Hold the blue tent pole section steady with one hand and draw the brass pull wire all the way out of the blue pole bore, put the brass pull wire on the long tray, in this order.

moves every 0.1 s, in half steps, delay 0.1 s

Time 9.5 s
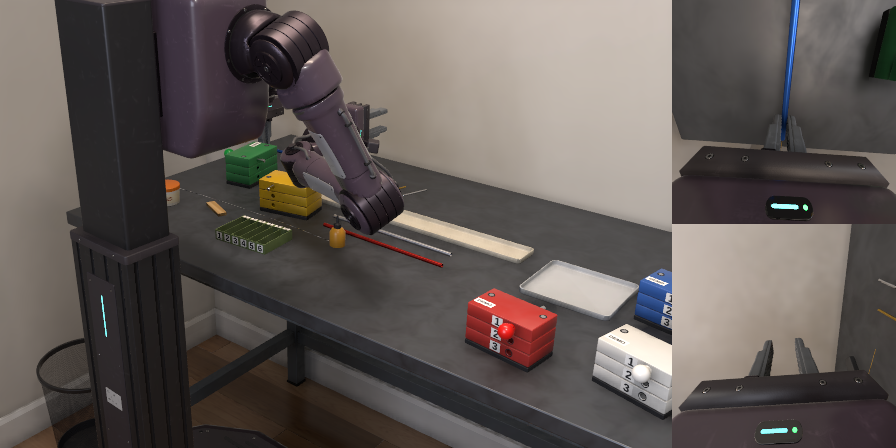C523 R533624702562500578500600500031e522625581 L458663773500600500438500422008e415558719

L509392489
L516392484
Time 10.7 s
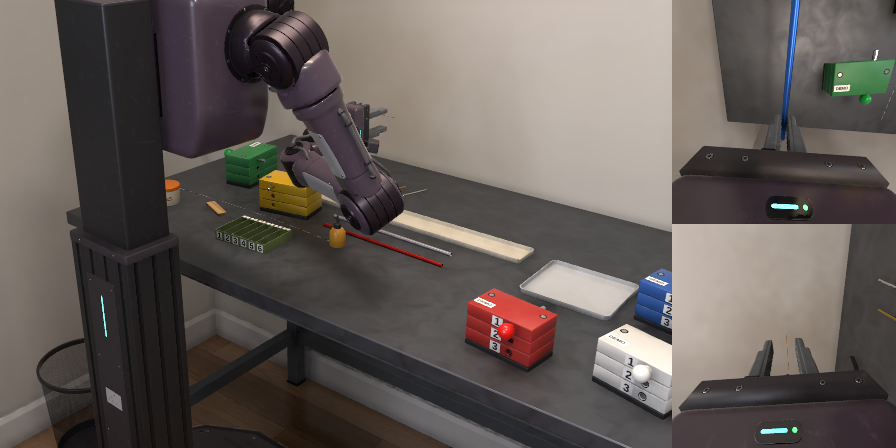C523 R533624702562500578500600500031e522625581 L468624764500600500438500422008e413537716

R523504536
R523502532
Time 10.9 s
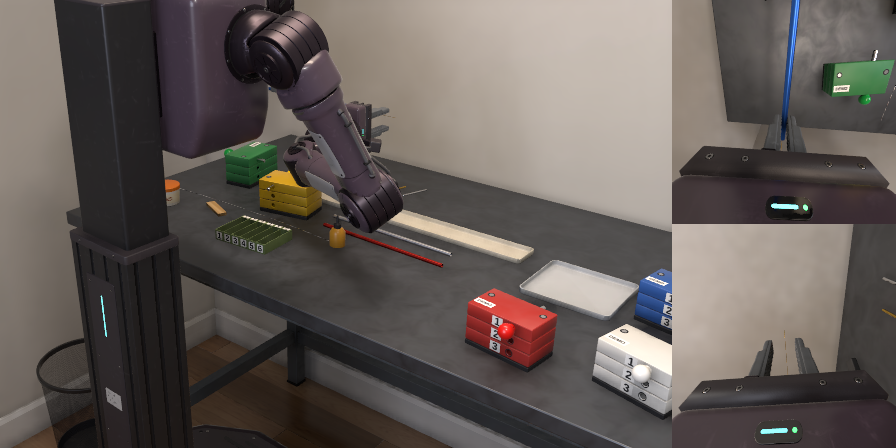C523 R535624706562500578500600500031e522625583 L468624764500600500438500422008e413537716

R513500517
hold
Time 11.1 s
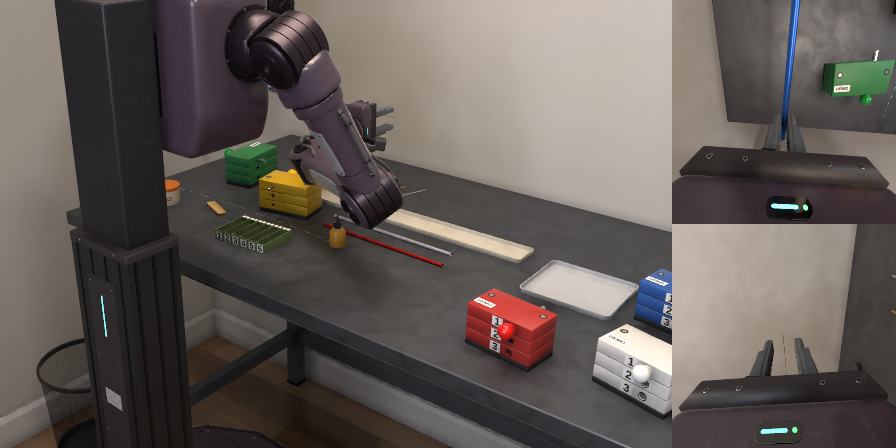C523 R537625709562500578500600500030e522625586 L468624764500600500438500422008e413537716

hold
R500498496502500501482
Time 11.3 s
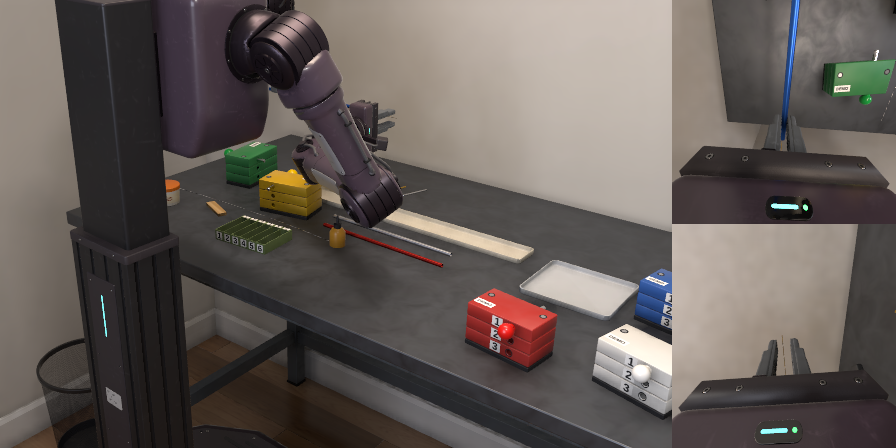C523 R538625711562500578500600500018e522625586 L468624764500600500438500422008e413537716

hold
hold
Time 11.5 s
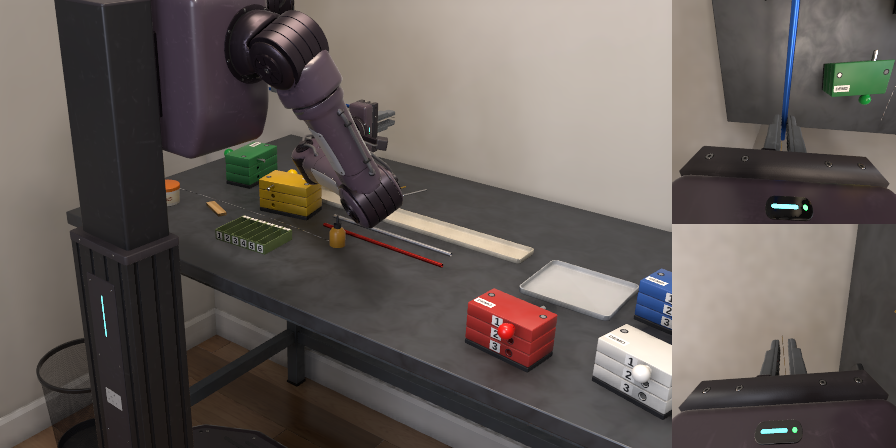C523 R538625710562500578500600500004e522625586 L468624764500600500438500422008e413537716

hold
hold
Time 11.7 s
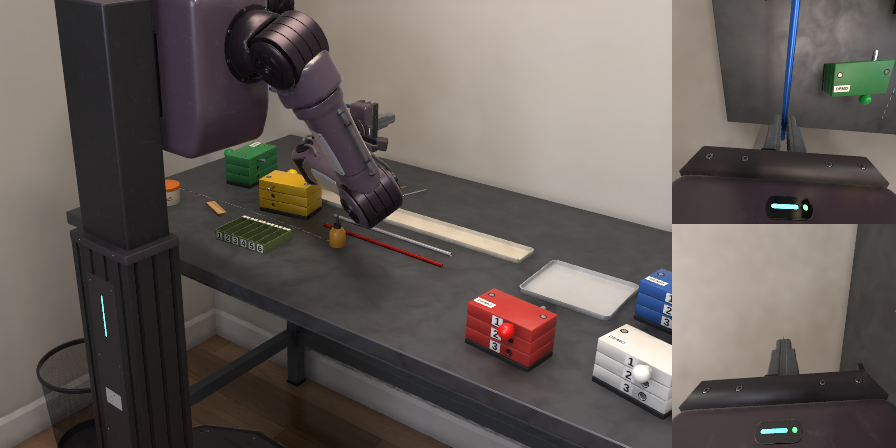C523 R538625710562500578500600500000e522625586 L468624764500600500438500422008e413537716

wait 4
R500496496
hold
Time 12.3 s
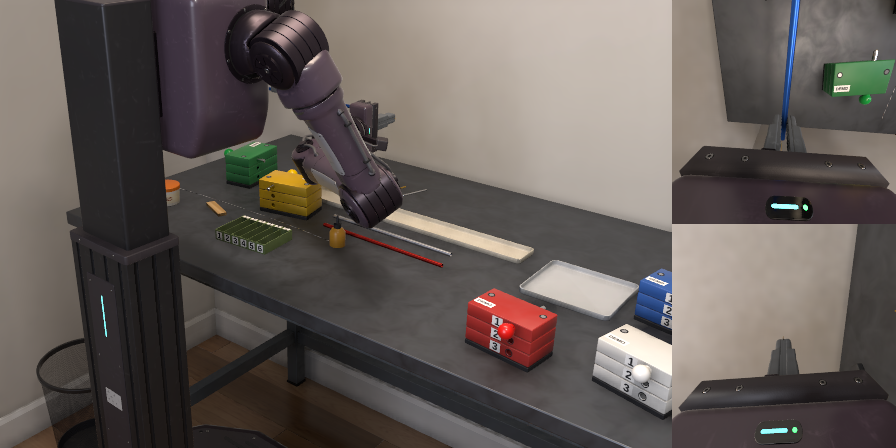C523 R538625710562500578500600500000e522625586 L468624764500600500438500422008e413537716

hold
hold
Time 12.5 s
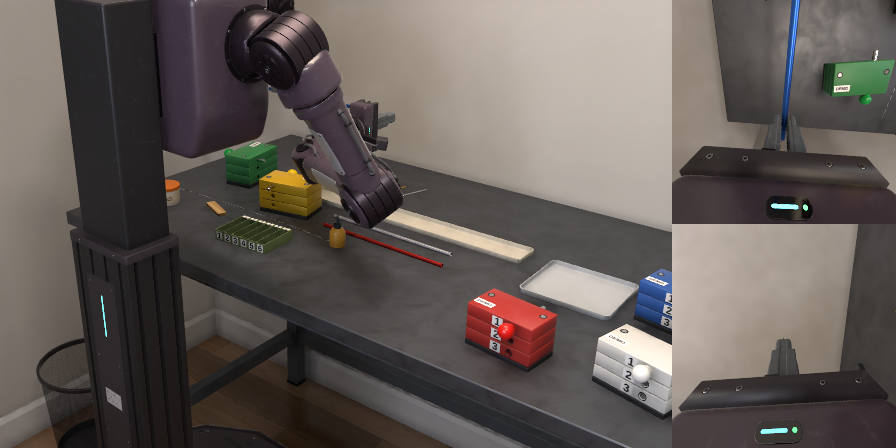C523 R538625710562500578500600500000e522625586 L468624764500600500438500422008e413537716

R518498485496498502500e523490488
R538498469491498504500
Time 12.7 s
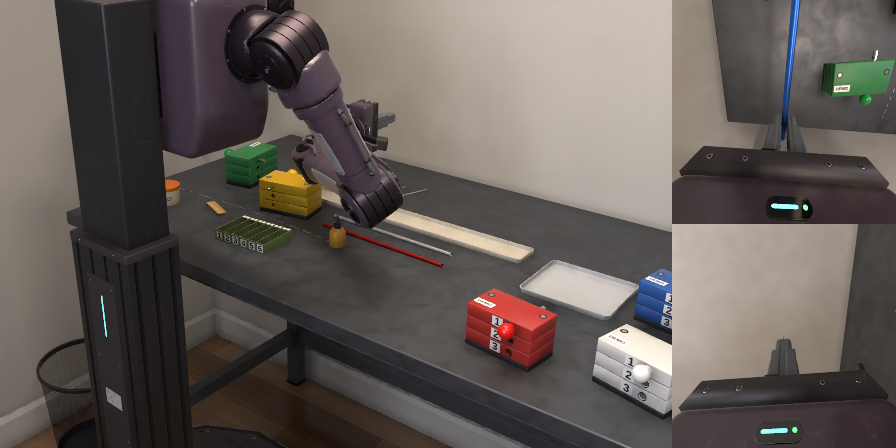C523 R539625710562501578499600500000e522625586 L468624764500600500438500422008e413537716

R559498453488500509500
R569500443486500513500
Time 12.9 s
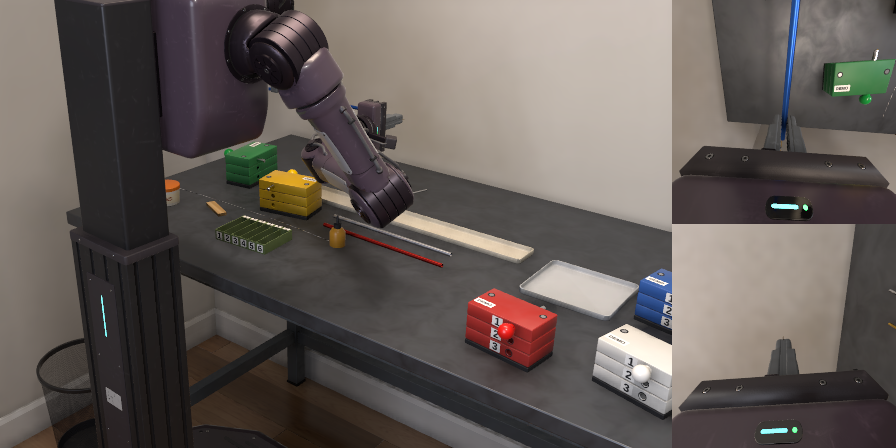C523 R544625706562505579497600496000e526623582 L468624764500600500438500422008e413537716

R574498438486500513500
R576498439485500514500
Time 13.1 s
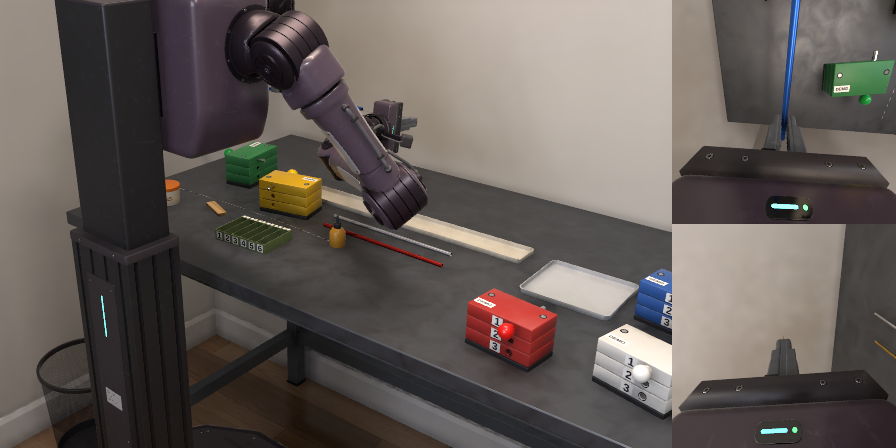C523 R552625699561513578492599490000e531620575 L469624764500600500438500422008e413537716

R576498439485498514500
R576498439486498513500
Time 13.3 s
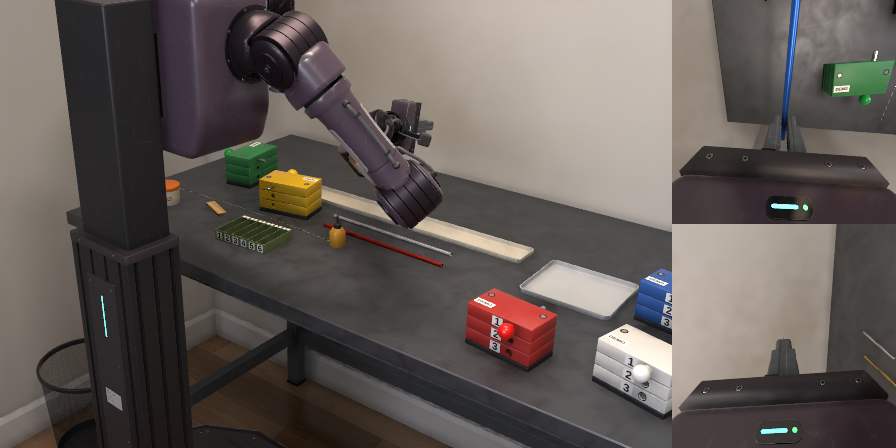C523 R561625693560521577486598484000e536616566 L469624764500600500438500422008e413537716

R574498438485500514500
R573498440485500514500e532440440
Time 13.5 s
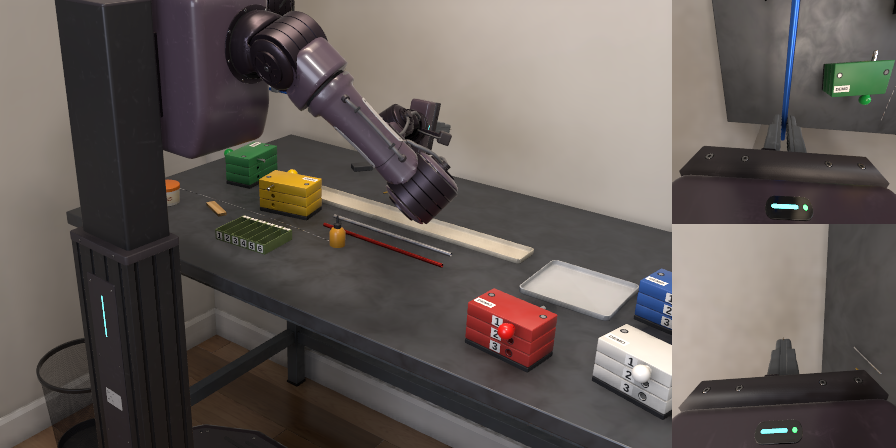C523 R569625686559528576482596479000e541610557 L469624764500600500438500422008e413537716

R573498440485498514500
R573498440485498514500
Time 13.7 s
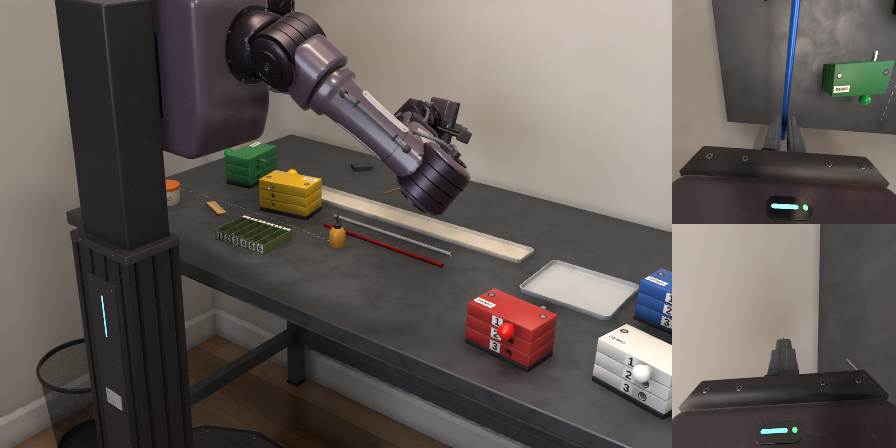C523 R578624680557535574477594473000e544603550 L469624764500600500438500422008e413537716

R573500440486498517500
R573500440487498518500
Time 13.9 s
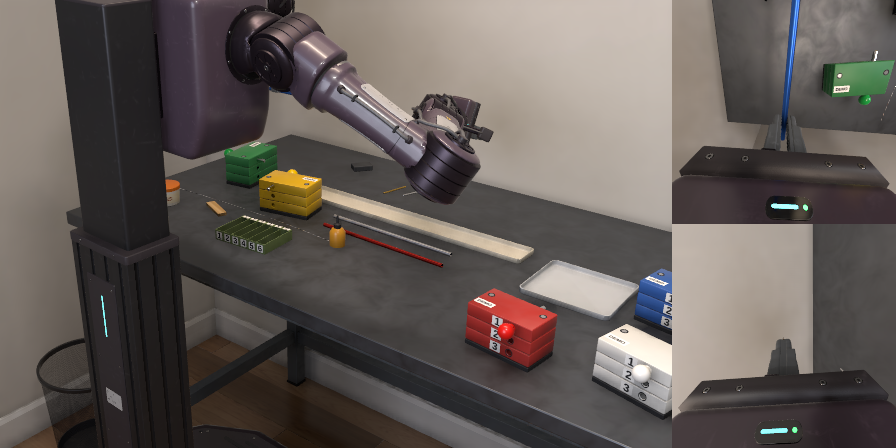C523 R586624673554542572472591468000e547596544 L469624764500600500438500422008e413537716

R573500440487498518500
R573500440489498519500
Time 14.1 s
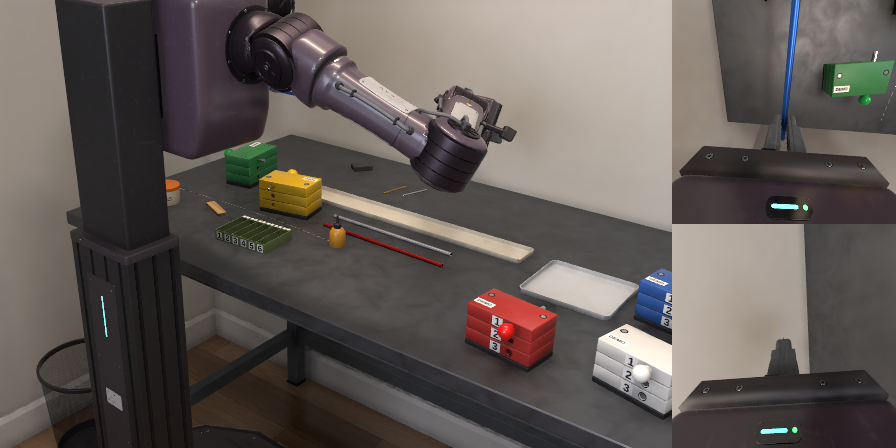C523 R594624666551549571466587464000e548590540 L469624764500600500438500422008e413537716

R572498442489498519500
R572498442489498519500
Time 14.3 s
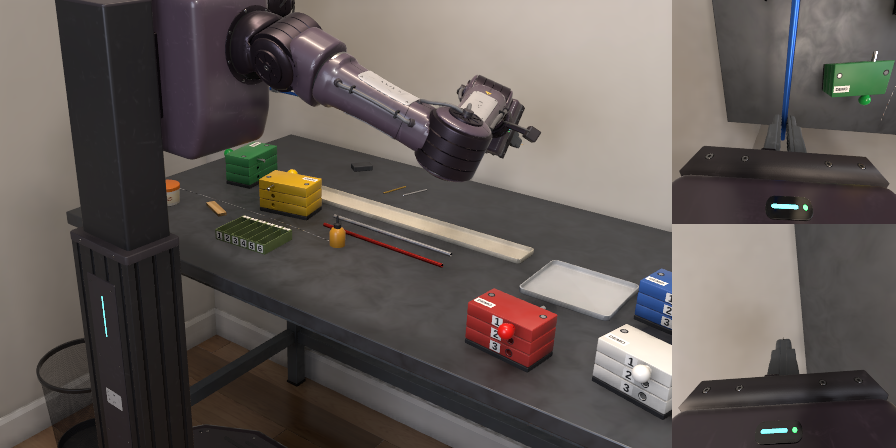C523 R603625660546556569460583460000e549585538 L469624764500600500438500422008e413537716

R570498441489498519500
R568498442487498518500
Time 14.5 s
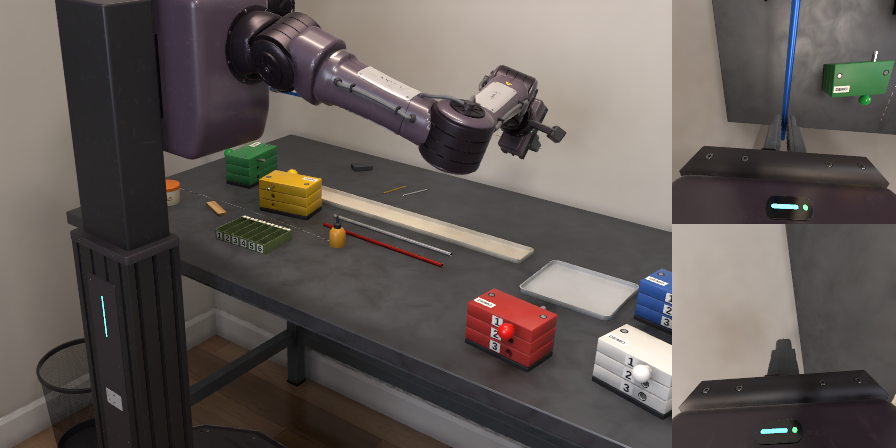C523 R611624654542562567454578457000e550582538 L469624764500600500438500422008e413537716

R557498452489498515500
R539498467494500510500
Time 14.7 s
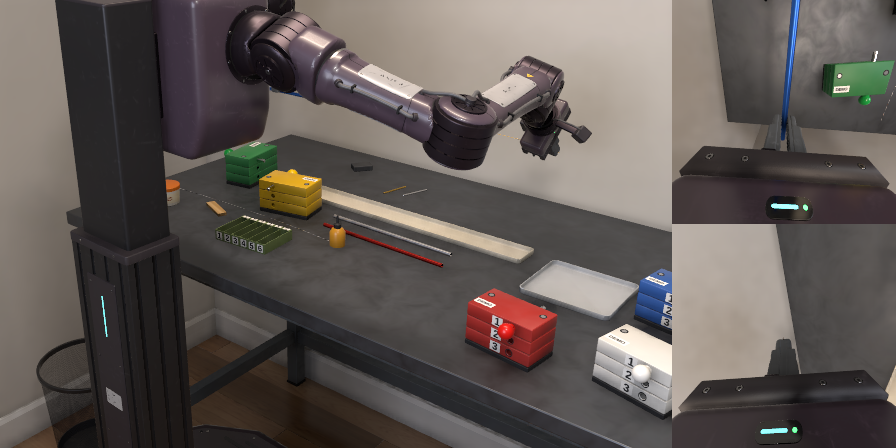C523 R619624647537567564449572453000e551580539 L469624764500600500438500422008e413537716

R519498483497500505500
hold
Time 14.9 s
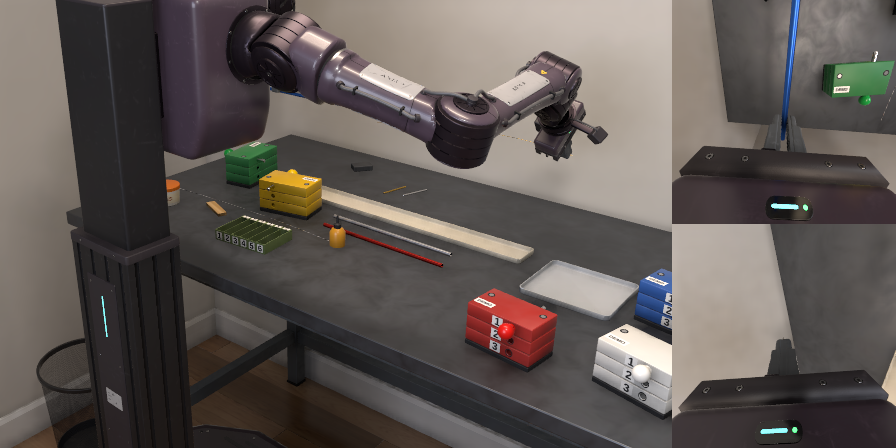C523 R622624645534569563447570452000e552580541 L469624764500600500438500422008e413537716

R497498498
hold
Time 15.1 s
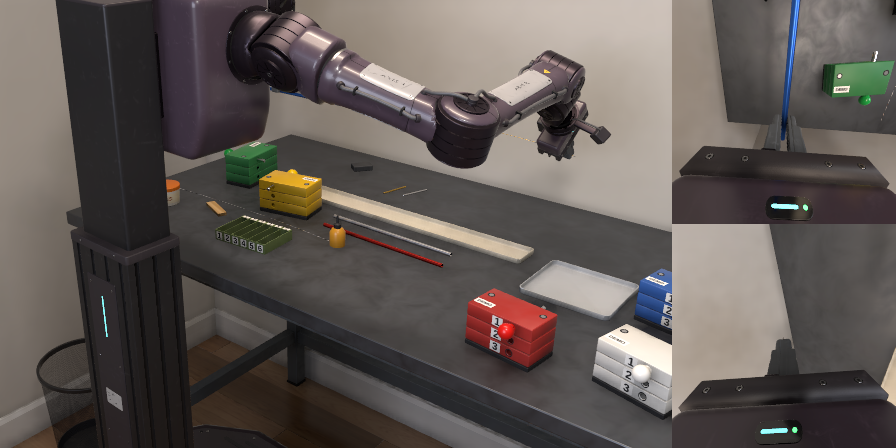C523 R623624644534570563447569452000e553581542 L469624764500600500438500422008e413537716

hold
R497498498
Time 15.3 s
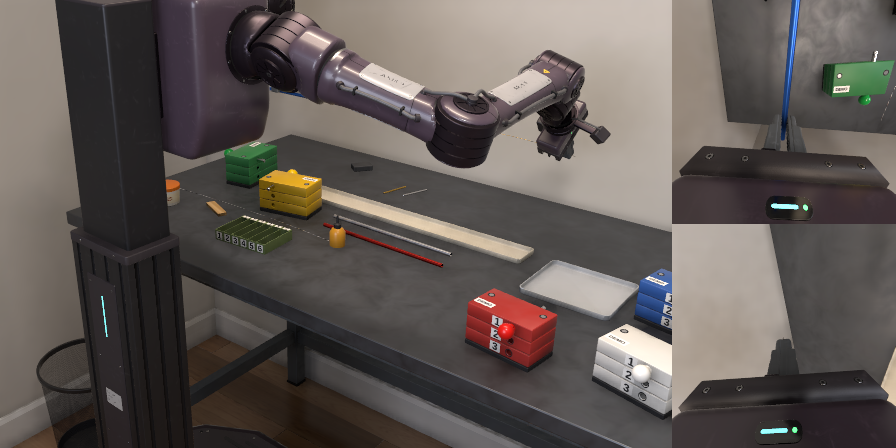C523 R623624644534570563447569452000e553581542 L469624764500600500438500422008e413537716

hold
hold
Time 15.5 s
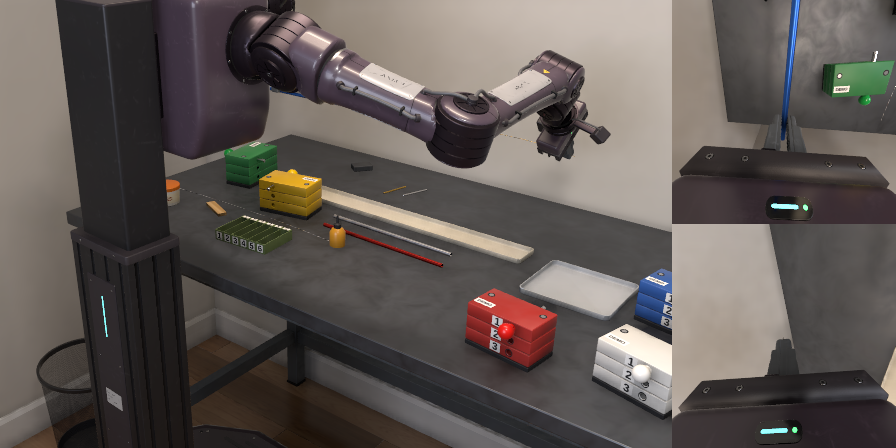C523 R623624644534570563447569452000e553580541 L469624764500600500438500422008e413537716

hold
hold
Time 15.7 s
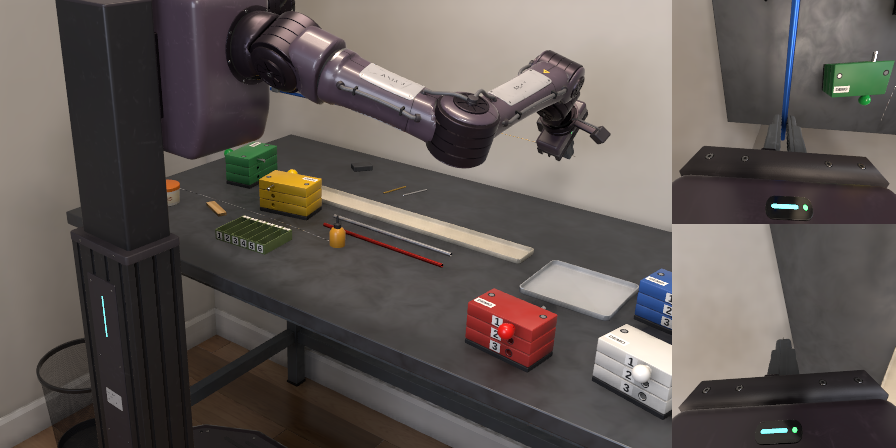C523 R623624644534570563447570452000e553580541 L469624764500600500438500422008e413537716

hold
hold
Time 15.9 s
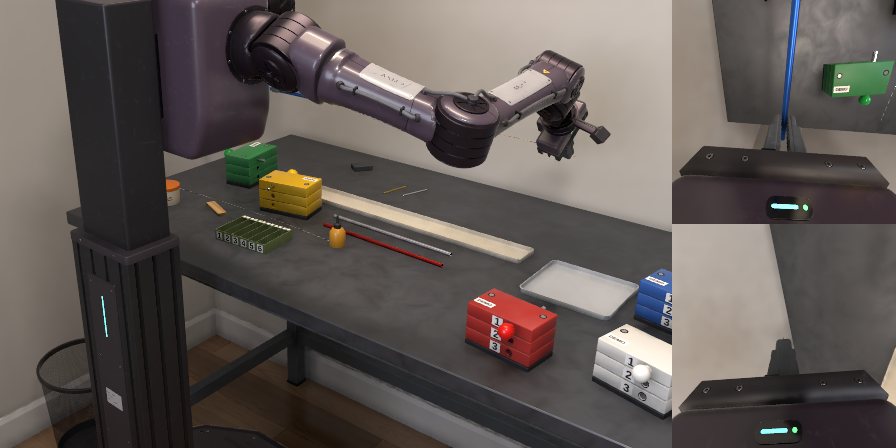C523 R623624644534570563447570452000e553580541 L469624764500600500438500422008e413537716

hold
hold
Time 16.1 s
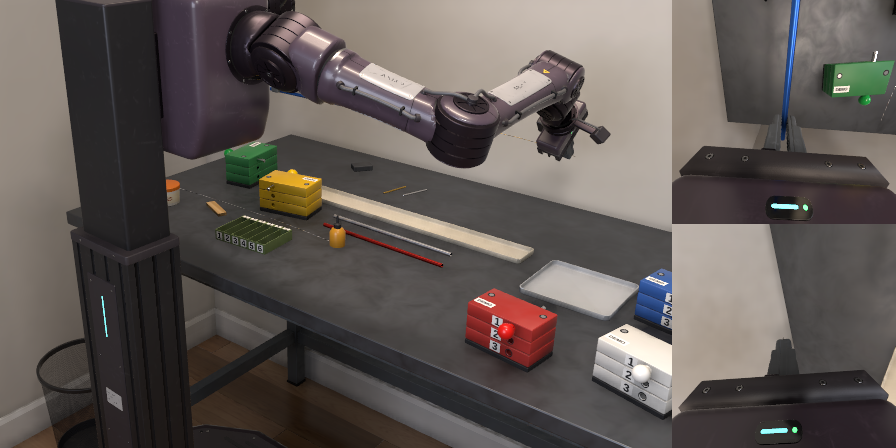C523 R623624644534570563447570452000e553580541 L469624764500600500438500422008e413537716

hold
hold
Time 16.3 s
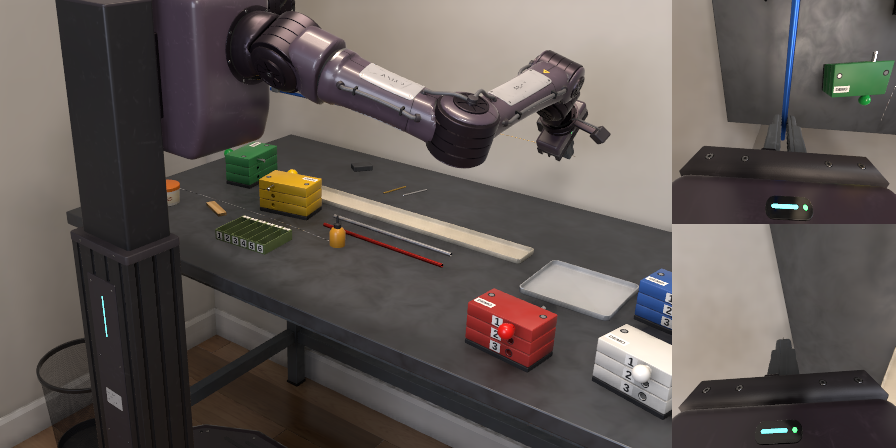C523 R623624644534570563447570452000e553580541 L469624764500600500438500422008e413537716

hold
hold
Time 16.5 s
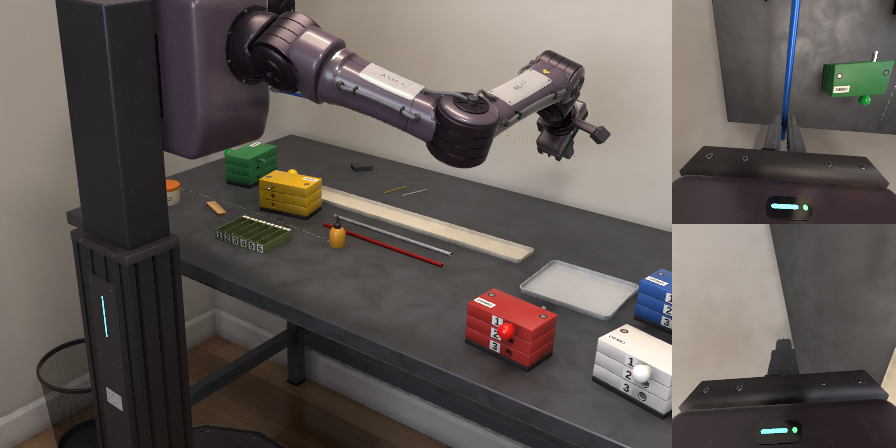C523 R623624644534570563447570452000e553580541 L469624764500600500438500422008e413537716

hold
hold
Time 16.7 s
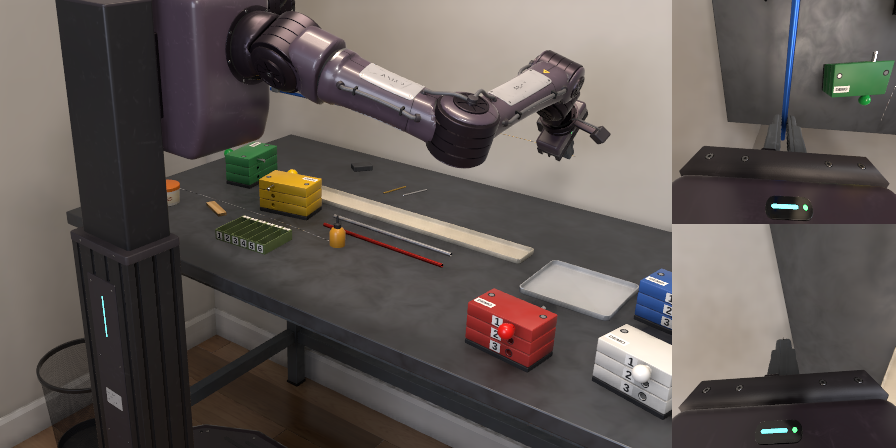C523 R623624644534570563447570452000e553580541 L469624764500600500438500422008e413537716

hold
hold
